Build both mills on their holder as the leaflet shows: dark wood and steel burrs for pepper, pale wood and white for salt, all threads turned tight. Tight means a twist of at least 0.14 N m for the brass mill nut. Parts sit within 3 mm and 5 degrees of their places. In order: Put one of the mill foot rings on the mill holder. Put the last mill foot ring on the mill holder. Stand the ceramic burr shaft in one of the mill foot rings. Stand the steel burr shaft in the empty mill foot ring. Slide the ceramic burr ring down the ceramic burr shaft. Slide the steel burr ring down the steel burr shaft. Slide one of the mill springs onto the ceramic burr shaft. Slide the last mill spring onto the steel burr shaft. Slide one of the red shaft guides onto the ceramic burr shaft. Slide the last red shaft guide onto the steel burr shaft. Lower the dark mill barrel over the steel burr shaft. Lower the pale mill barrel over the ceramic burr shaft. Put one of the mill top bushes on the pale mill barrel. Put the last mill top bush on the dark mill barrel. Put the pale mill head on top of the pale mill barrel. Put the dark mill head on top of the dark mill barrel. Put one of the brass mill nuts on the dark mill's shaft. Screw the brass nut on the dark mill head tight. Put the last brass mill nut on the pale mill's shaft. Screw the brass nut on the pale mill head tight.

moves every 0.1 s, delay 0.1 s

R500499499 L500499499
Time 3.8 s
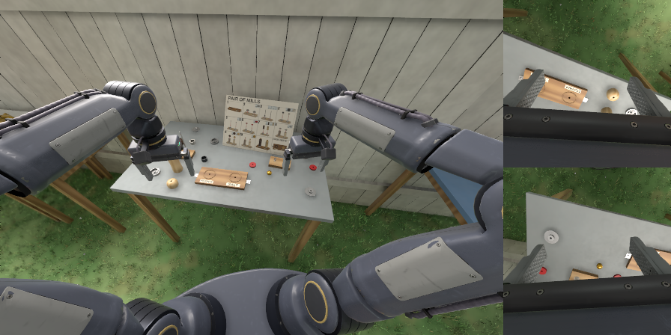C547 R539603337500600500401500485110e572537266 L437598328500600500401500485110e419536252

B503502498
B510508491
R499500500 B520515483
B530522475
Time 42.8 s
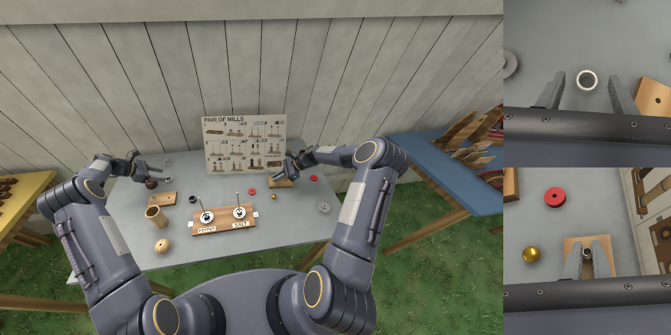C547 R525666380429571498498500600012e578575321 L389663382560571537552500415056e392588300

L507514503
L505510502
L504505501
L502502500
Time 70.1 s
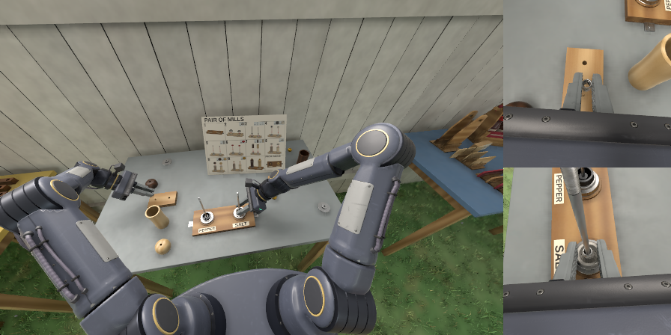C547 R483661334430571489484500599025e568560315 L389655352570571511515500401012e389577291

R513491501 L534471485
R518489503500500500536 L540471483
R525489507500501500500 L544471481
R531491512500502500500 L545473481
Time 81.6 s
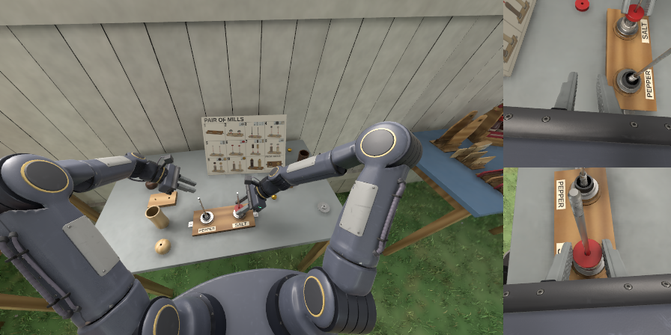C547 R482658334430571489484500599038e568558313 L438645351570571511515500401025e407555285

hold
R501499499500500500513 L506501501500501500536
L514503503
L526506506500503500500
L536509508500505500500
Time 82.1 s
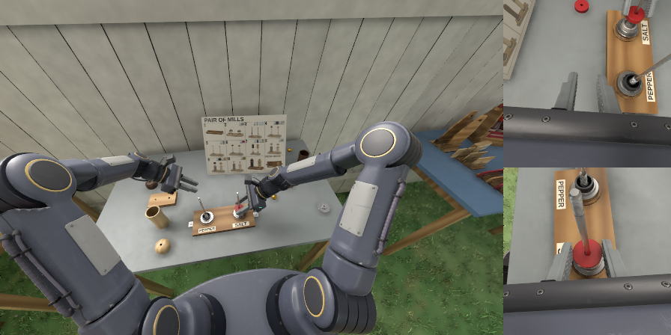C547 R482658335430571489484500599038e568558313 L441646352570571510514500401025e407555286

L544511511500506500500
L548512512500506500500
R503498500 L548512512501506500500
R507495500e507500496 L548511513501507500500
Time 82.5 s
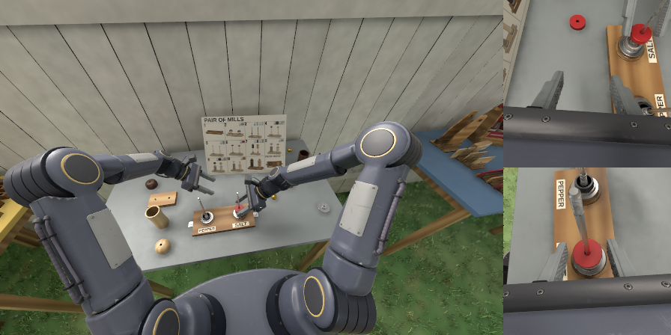C547 R482658334430571489484500599051e568558312 L459651357571571504506499400061e413559295

R512490501 L549512513500507500500
R517485502500501500525 L550512512500506500500
R520478506500502500500 L545511511501506500500
R522472509500503500500 L539510510501505500500
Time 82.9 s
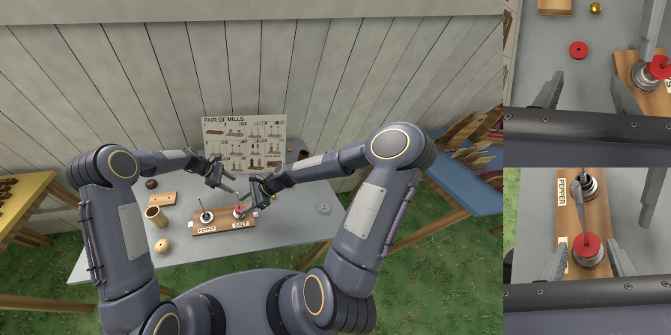C547 R487654335430571489485500599051e571555308 L480657363571571496496499400061e424566305

R522466514500504500500 L528507507500503500500
R523464517500505500500 L517504504500502500500
R526470522500506500500 L507501501
R531478526500506500500
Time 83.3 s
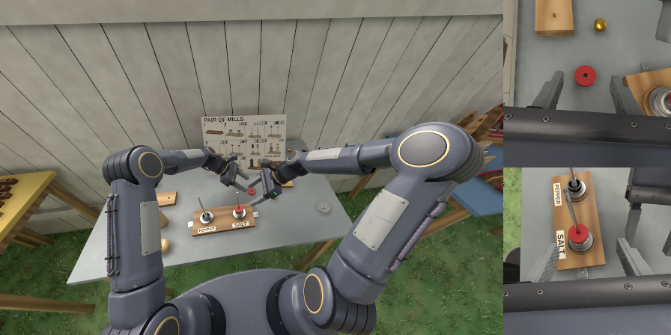C547 R497640341430571494491500600076e573548296 L493660367570571492490499401061e431572311

R535488530500506500500
R538495533500507500500
R540499534500507500500
R540499534500506500500
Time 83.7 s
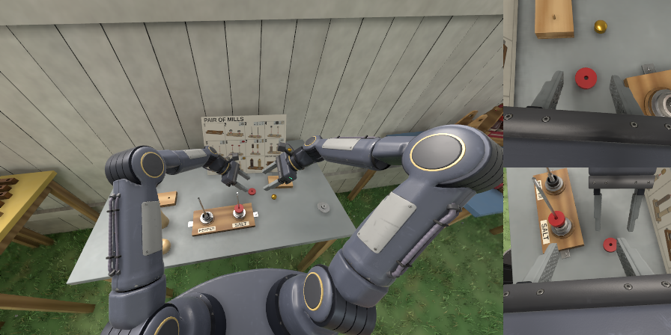C547 R512634355430571501501500600076e576548293 L493660367570571492489500401061e432572311

R539500534500506500500
R540500535501507500500
R539500534501507500500
R539499533500507500500
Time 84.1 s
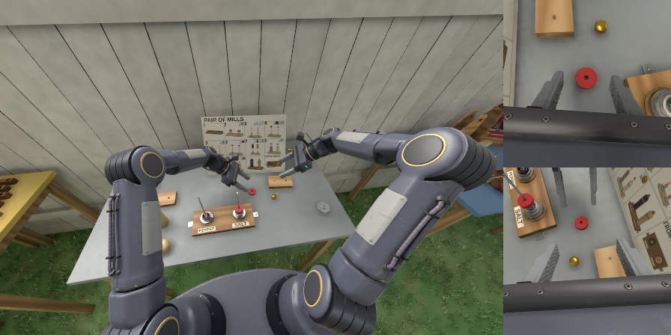C547 R530634370430571507510500599076e579552298 L493660367570571492490500401061e432572311

R541499534500507500500
R540499535500507500500
R540500534501507500500
R538501533501506500500
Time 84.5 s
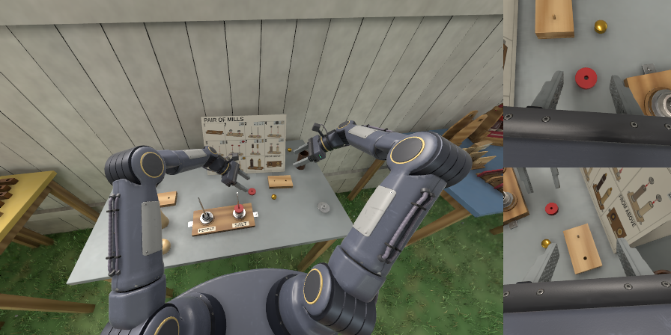C547 R548634386431571514521500598076e582560306 L493660367570571492490500401061e432572311

R538504532500507500500
R536509531500507500500
R531514527501506500500
R526518522501505499500
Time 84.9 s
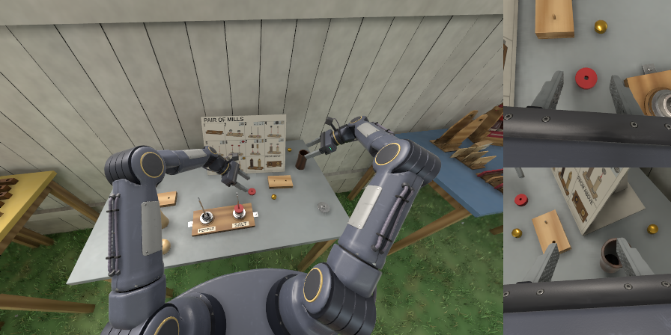C547 R565636400432571521530501595076e585572315 L493660367570571492490500401061e431572311

R518515515500504499500
R510510509500503500500
R504504504
hold
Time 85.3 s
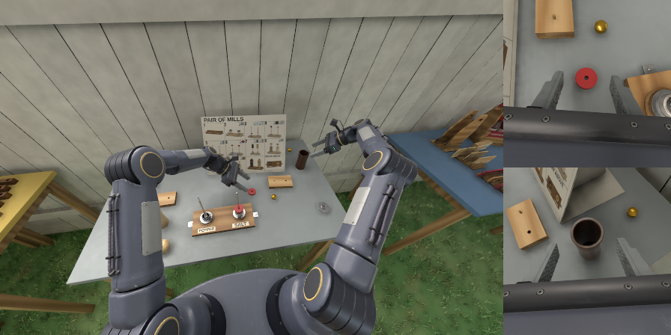C547 R574643407434571525535501594076e587583321 L493660367570571492490500401061e431572311

hold
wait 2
R498499498
R497498498
hold
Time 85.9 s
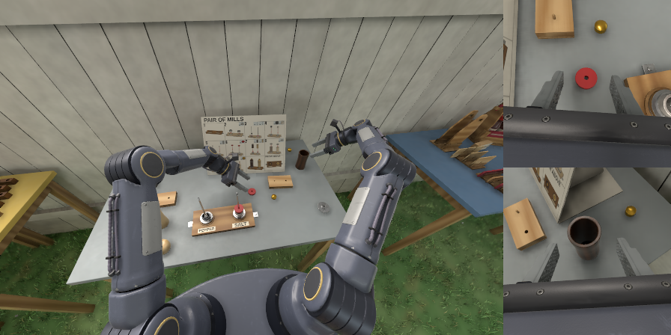C547 R574643408434571525536500593076e587584321 L493660367570571492489500401061e431572311

hold
hold
R497504499 L502504499
R493509500 L505510498
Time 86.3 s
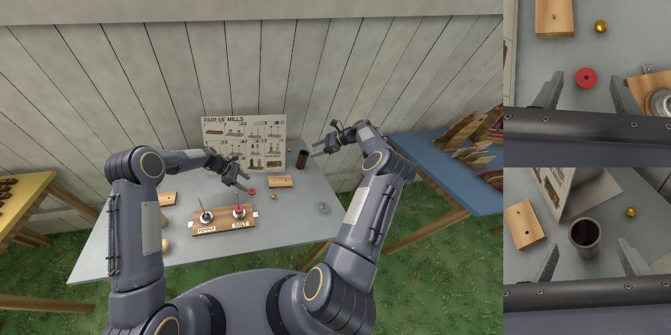C547 R573643408434571525536500593076e587583321 L493660367570571492490500401061e431572311

R488515501 L508517498
R486519502 L510520497
R486520502 L510519498
R487518502 L508515498
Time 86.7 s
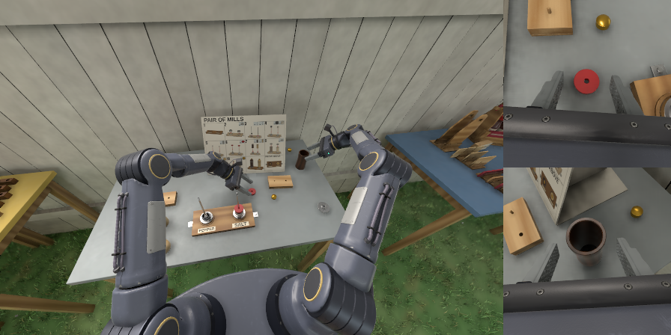C547 R569651409434571525536500593076e586585322 L497668366570571492489499401061e433576314

R489514501 L505510498
R491510501 L502507498500500500469
R494506501 L500503498
R496504500
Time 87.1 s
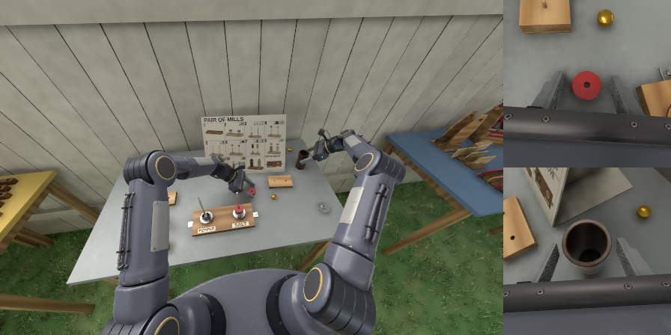C547 R565657410434571525536500593076e585587324 L499673366570571492489499401061e435579316

R498502499
R499500499 L500499499
hold
R499499499500500500460
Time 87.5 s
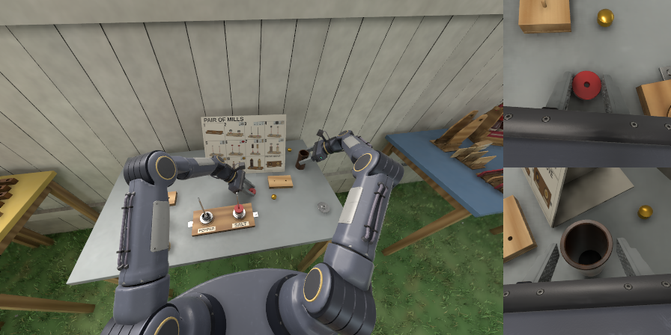C547 R564658410434571525536500593076e584588324 L500673366570571492489499401038e435579316

R499499499500500500460
R499498499500500500460
R499498498501500500460 L499499499501500500490
R499499498501500500460
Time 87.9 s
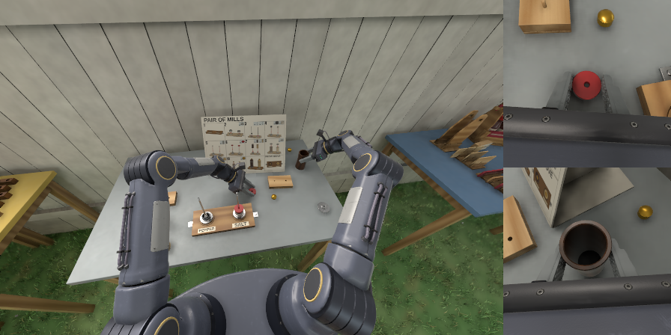C547 R564658410434571525536500593052e584588324 L500673366570571492489499401038e435580316

R500499499500500500490
R500499499500500499490
R499499499500500499490
hold
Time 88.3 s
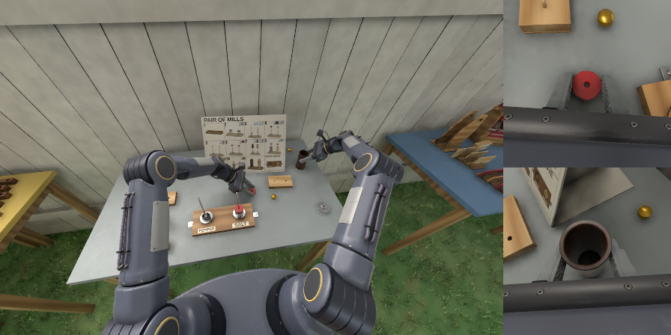C547 R564658410434571525536500593051e584588324 L500673366570571493489500401038e435579316

hold
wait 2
L499496499
L499492499
L497485497
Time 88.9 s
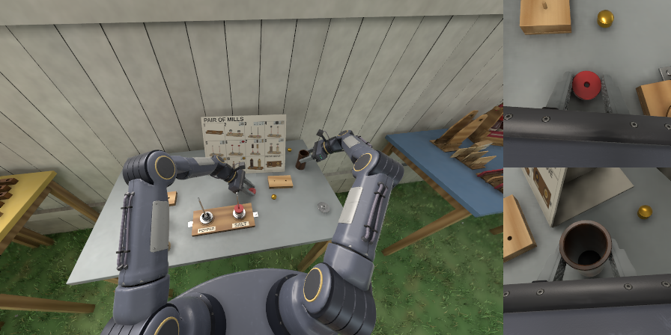C547 R564658410434571525536500593051e584588324 L499672366570571493489500401038e435579315

L494479495
L488472492
L481468487
L474465484
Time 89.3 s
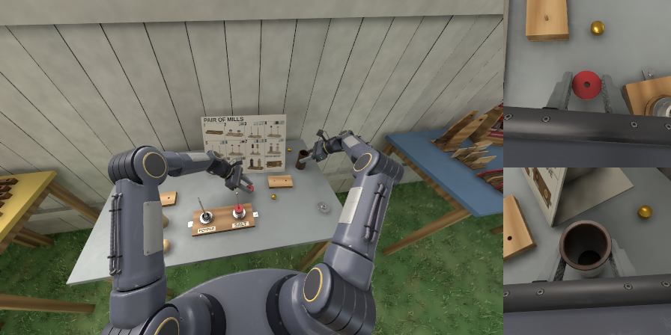C547 R564658410434571525536500593051e584588324 L496662363570571493490500401038e433572312

L470464481
L468464479
L467464478
L467463479
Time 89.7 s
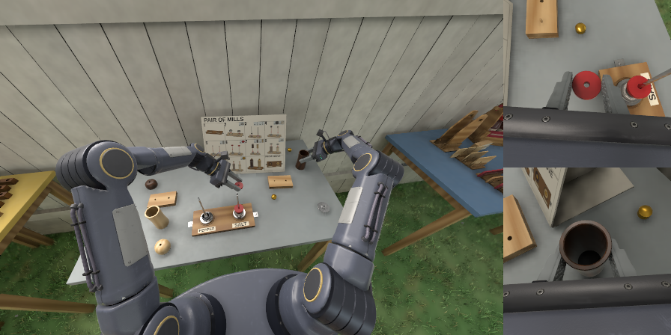C547 R564658410434571525536500593051e584588324 L483646356570571493490501401038e425560300

L467463479
L467463479
L468465479
L468467479
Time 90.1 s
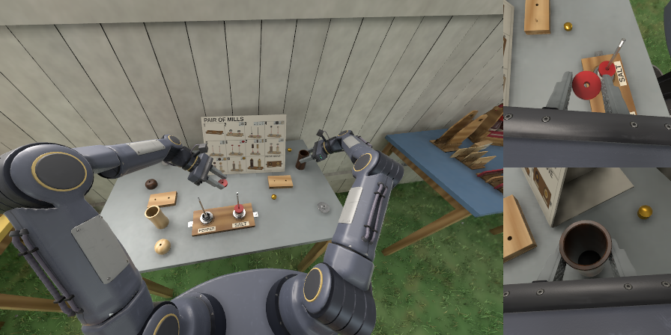C547 R564658411434571525536500593051e584588324 L469631347570571493490501401038e418550286

L467470479
L466480478
L464491477
L466502478
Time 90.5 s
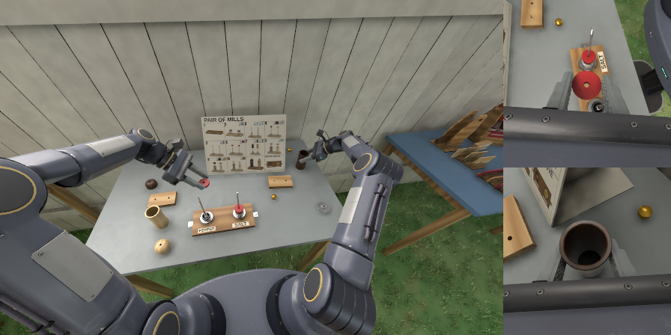C547 R564658411434571525536500593051e584588325 L454620338570571493490501401038e414544272

L470509481
L477510485
L485507490
L493503495
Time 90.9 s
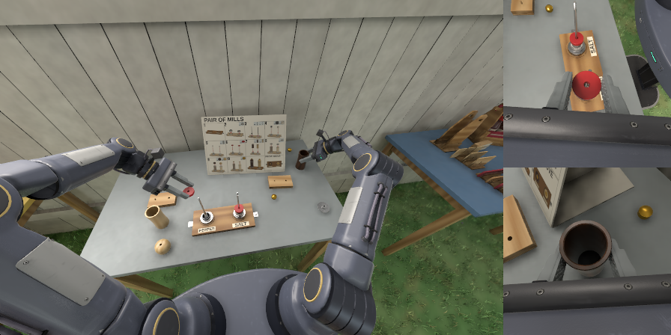C547 R564658411434571525536500593051e585588325 L443623331570571493489500401038e411543267

hold
hold
hold
L507500498
L514501497
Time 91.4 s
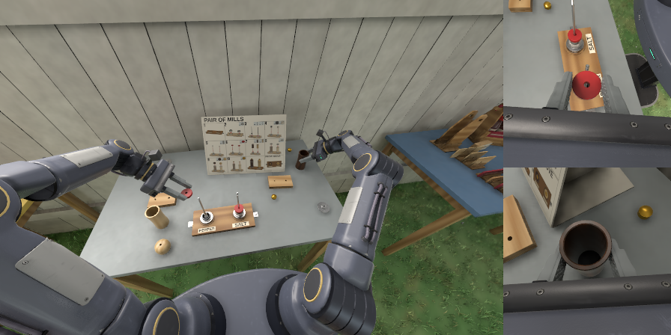C547 R564658411434571525536500593051e584588325 L442624330570571493489500401038e411543267

L519502497
L519503497
L514504497
L507506498
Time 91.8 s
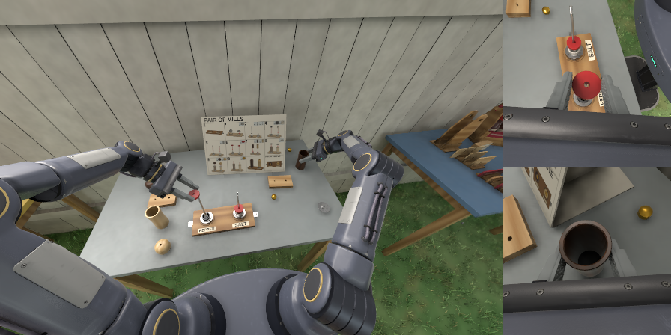C547 R564658411434571525536500593051e584588325 L449625329570571492489500401038e412543266

L502510499
L500515499
L499523498
L499530499
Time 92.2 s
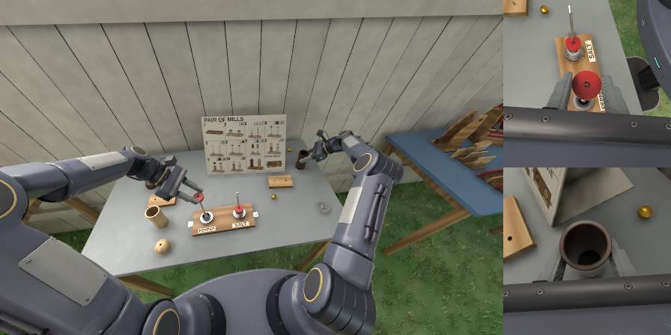C547 R564658411434571525536500593051e584588325 L451629329570571492489500401038e412543269

L499534499
L500535499
L499536498
L499533499
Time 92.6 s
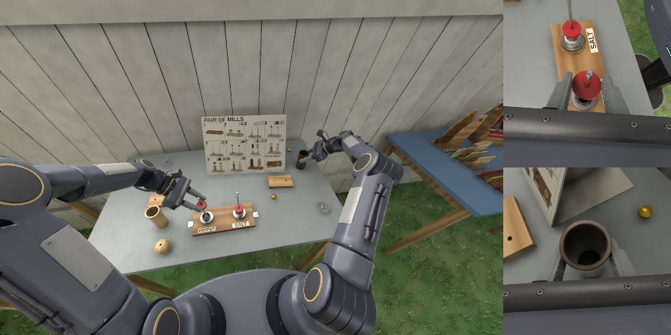C547 R564658411434571525536500593051e584588325 L451644329570571492489500401038e410548277

L500528499
L500518499
L499511498
L499505499
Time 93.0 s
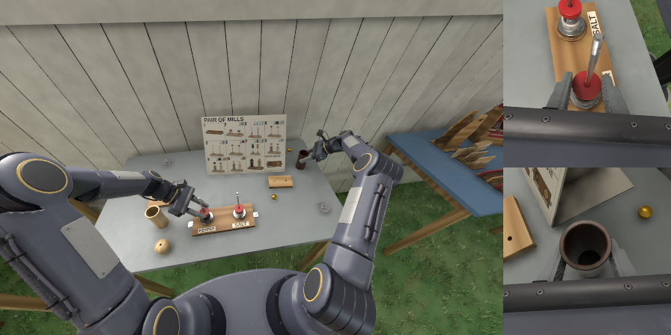C547 R564658411434571525536500593051e585588324 L451656329570571492489500401038e408554284

L500502499
hold
hold
R500496499 L500499499500500500513
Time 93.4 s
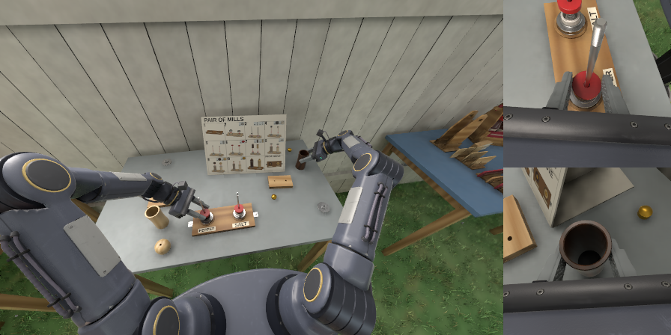C547 R564658411434571525536500593051e585588324 L451658329570571493489500401038e408554285

R500491499
R499483498e502495497
R499475498
R500466499
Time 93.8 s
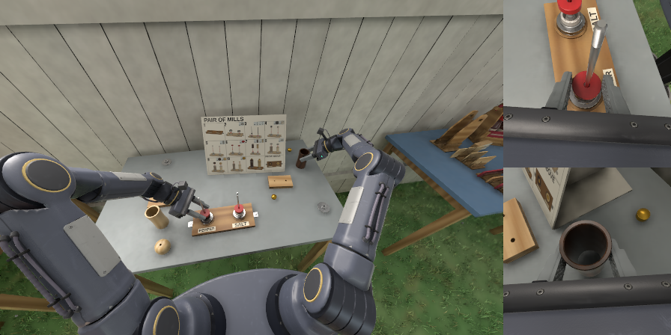C547 R564653410434571525536500593051e585585323 L451657329570571493489500401051e408554285

R499457499 L499499499
R500451499 L496498499
R500449498 L492495500
R499446498 L486490501
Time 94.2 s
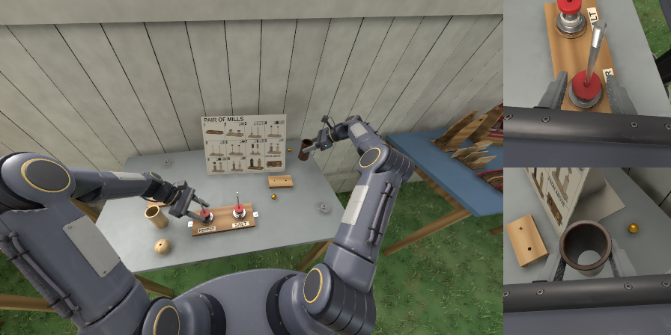C547 R564637411434571525536500593051e583580321 L451657329570571492489500401051e408554284

R498448498 L479486500500500500525
R493453495500498501500 L471482500
R486461490500495501500 L463479499
R474474483500492501500 L457478498
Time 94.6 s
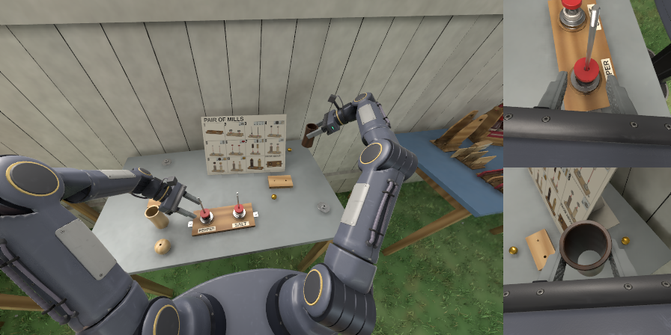C547 R563615410434571525535500594051e580574320 L442651330570571493489500401051e406552280

R465483476500489500500 L452477497
R459492472500487500500 L451477496
R456496470500486500500 L450478496
R455498469500485500500 L450484496
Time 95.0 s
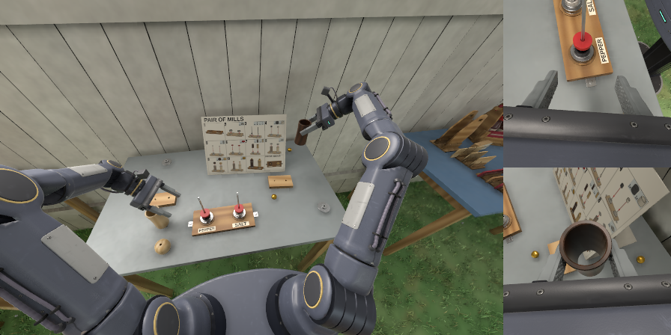C547 R549607401431571514520500598051e577565315 L422641329570571493489500401076e403551275

R455498468500485500500 L454493496
R456498469500485500500 L458505496
R455498469500485500500 L463513496
R455498468500485500500 L473514498
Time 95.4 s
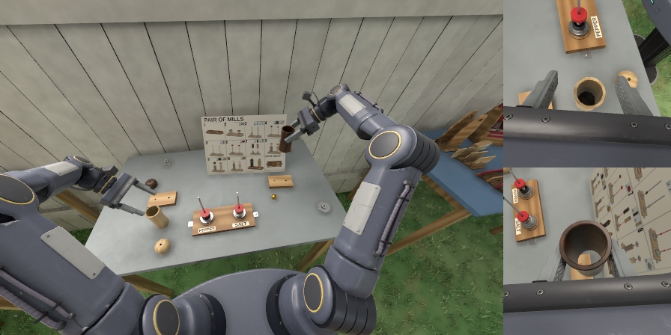C547 R530607388429571499498500600051e573558310 L401638328570571493489500401076e398556276

R456498468500485500500 L484510498
R458497469500486500500 L493505498500500500500
R457498469500486500500 L499501499
R457498470500485500500
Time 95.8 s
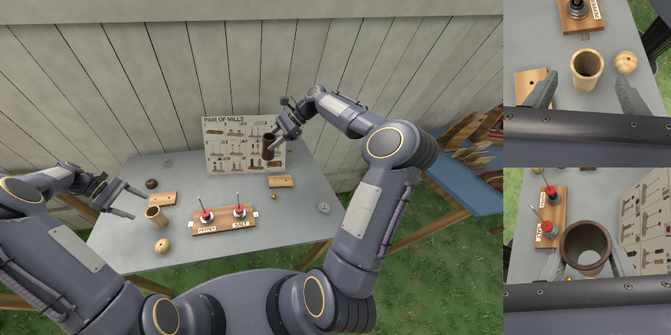C547 R510606374432571483476500597051e568554308 L393643327570571492489500401076e394561279

R456498469500485501500
R457498469500485501500
R457498469500485500500
R457498469500486500500
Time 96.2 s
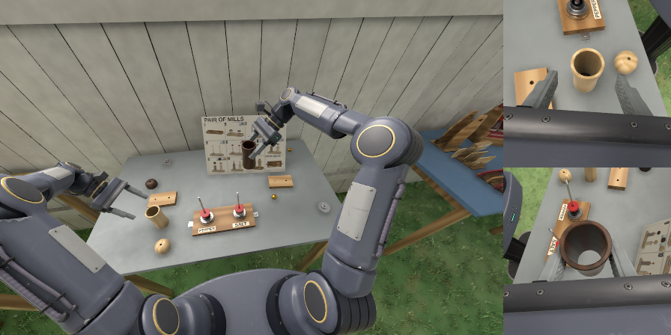C547 R491606361437571468455499589051e561553309 L393643327570571492489500401076e394561279

R458498470500486500500e480504510
R458498470500485500500
R458498470500486500500
R464498473500488500500
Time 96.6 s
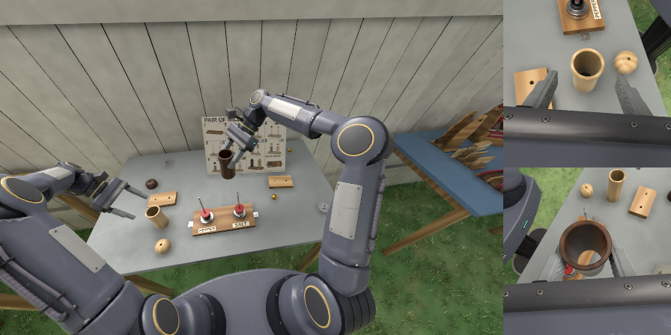C547 R471606348446571455436500576051e551554313 L393643327570571492489500401076e394561279

R470498477500489501500
R480498485500493501500
R489499490500496500500
R496499495
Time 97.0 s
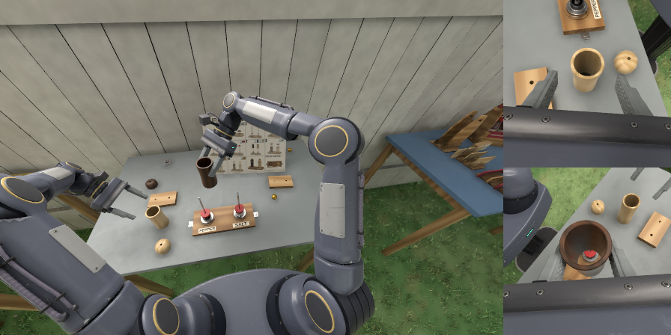C547 R458605339454571447424500565051e542556315 L393643327570571492489500401076e394561279

hold
hold
hold
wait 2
R503499500 L502499499
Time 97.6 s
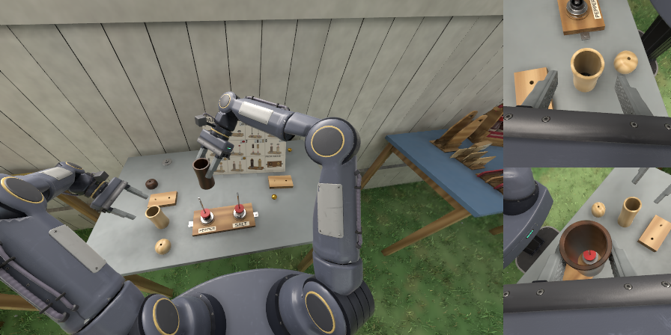C547 R456605338455571446423500564051e540556316 L393643327570571492489500401076e394561279

R504500500
L502498500
R502499499
hold
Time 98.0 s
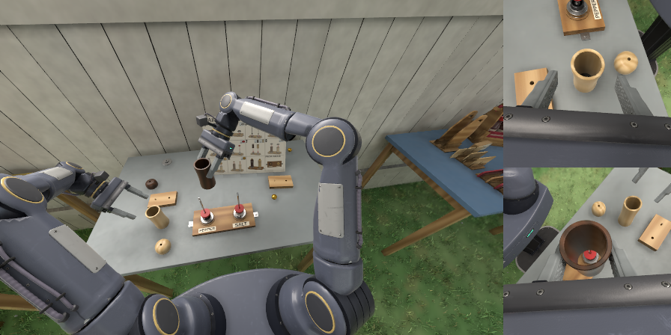C547 R457605338455571446423500564051e541556316 L394643327570571492489500401076e394561279

hold
R498496495 L504504498
R494494490 L508509498
R488497483 L512515497
R485503479 L515520497
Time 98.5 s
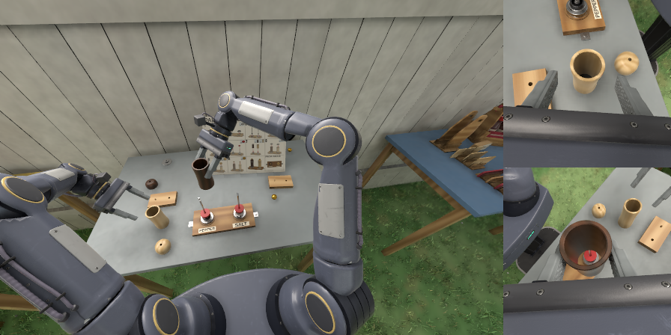C547 R456604336455571446424500564051e540555315 L395645327570571492489500401076e394561279

R486516481 L515521498
R489528486 L513518498
R494538491 L511514498
R499542496 L509510498
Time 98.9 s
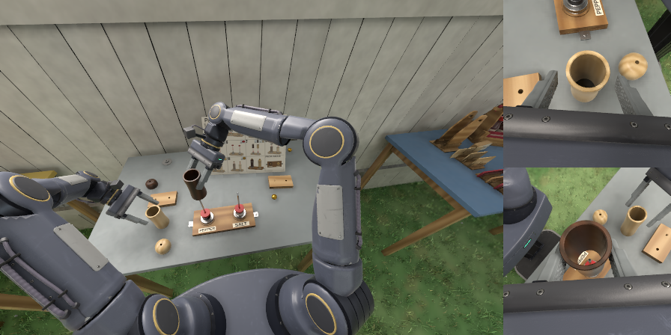C547 R449611329455571446423500564051e538555314 L401654326571570492489500401076e394562281

R502543499 L507507498
R503541500 L505504499500500500460
R502534499 L503502499500500500460
R501527499 L501500499500500500460
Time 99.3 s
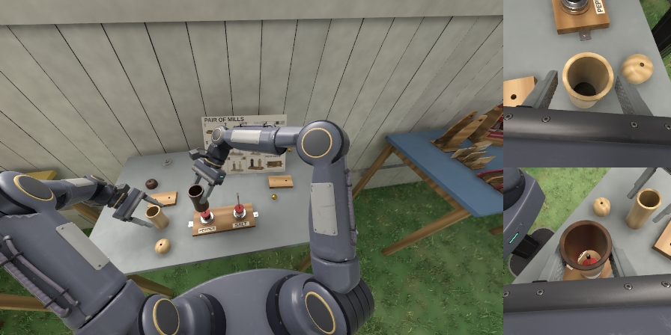C547 R449630328455571446423500564051e537560319 L403658326571570492489500401076e394563282

R501517499e499511509
R502508499e501507506
R501503499 L501499499500500501460
L501499499500500501460
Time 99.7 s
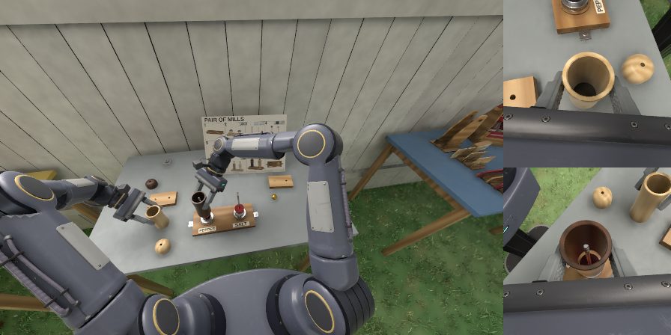C547 R449638328455571446423500564051e536564322 L404658326571570492489500401051e394563282

L501499499500500500490
L501499499500500500490
L501499500500500500490
hold
hold
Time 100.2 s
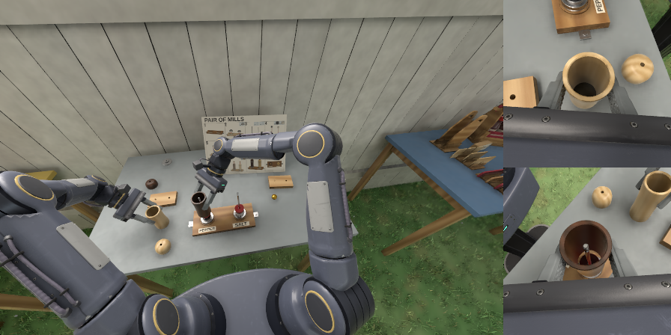C547 R449639328455571446423500564051e536564322 L403658326570571492489500401051e394563282

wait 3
R502501499
R502502499
R502505500
R501508500
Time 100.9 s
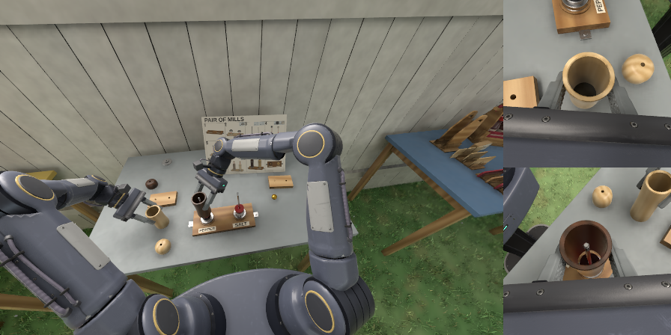C547 R449639328455571446423500564051e536564322 L404658326570571492489500401051e394563282

R501514499
R501518499
R501517499
R501512499
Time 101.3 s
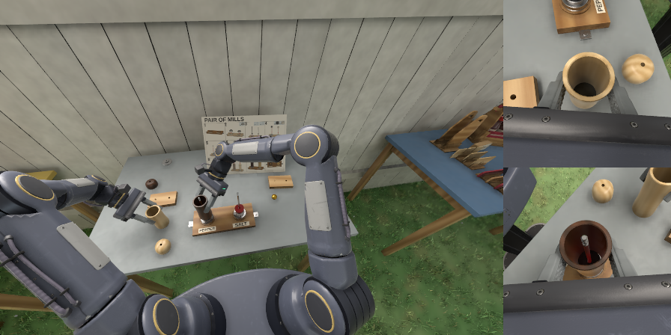C547 R449645328455571446423500564051e535567324 L404658326570571492489500401051e394563282

R501507499
R502504499
R501503499
R501502499
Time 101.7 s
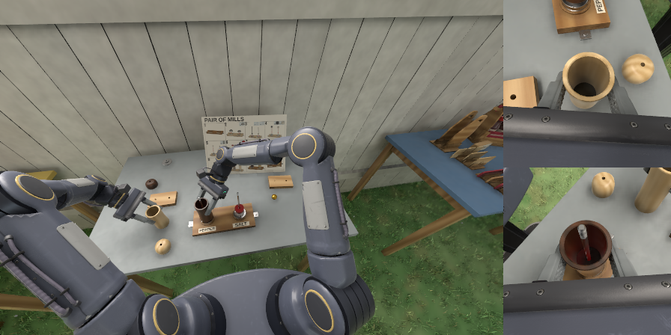C547 R449649328455571446423500564051e535569325 L404658326570571492489500401051e394563282

R501502499
hold
hold
hold
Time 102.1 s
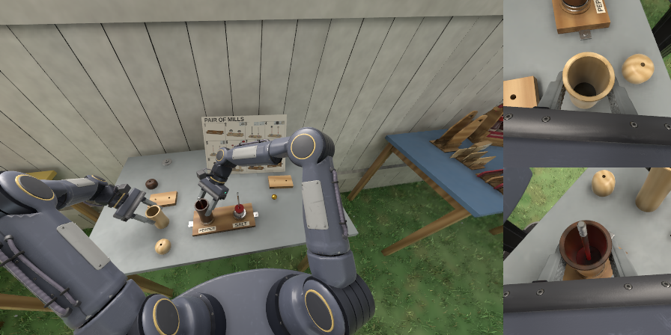C547 R449650328455571446423500564051e535569326 L404658326570571492489500401051e394563282

R501500499
R501501499
R501501499
R501501499500500500515
L501496499
